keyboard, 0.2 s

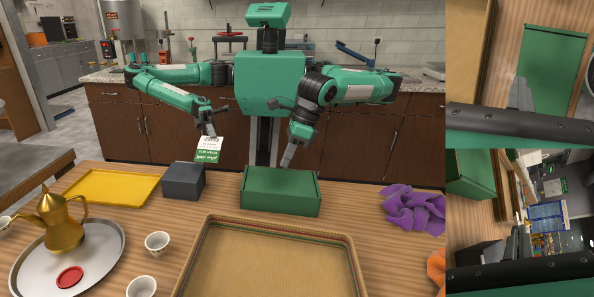R -38 364 770, 25 15 -96, -3 -99 -17, 0. L 165 363 597, -30 95 -8, 18 14 97, 0. Base. Camera 529, -1 47 88, 100 2 0

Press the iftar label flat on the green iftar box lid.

R> d46 f2 s8 x1 L> z3
